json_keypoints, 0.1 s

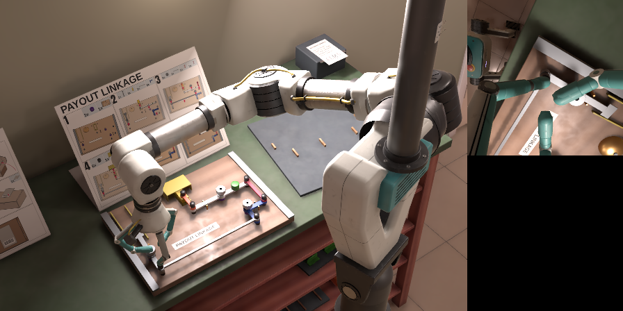R 445 183 70, 0 0 -100, 96 -29 0, 9, tips 0 1 199, 14 8 146, -13 8 146. Base. Camera -389 808 1395, 49 -53 -70, -76 -65 -4
{"arm": {"points": [445.5, 182.6, 190.3, 431.2, 186.7, 70.4, 458.7, 178.4, 70.2], "thumb": [0.0, 0.8, 199.4], "index": [13.7, 8.1, 146.3], "middle": [-13.4, 8.0, 145.7]}, "base": [0.0, 0.0, 0.000]}

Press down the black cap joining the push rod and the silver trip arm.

{"arm": {"points": [445.6, 181.9, 179.8, 431.3, 186.1, 59.8, 459.1, 177.7, 59.8], "thumb": [0.0, 0.3, 199.8], "index": [13.7, 8.2, 146.3], "middle": [-13.7, 8.3, 146.3]}, "base": [0.1, 0.1, 0.000]}
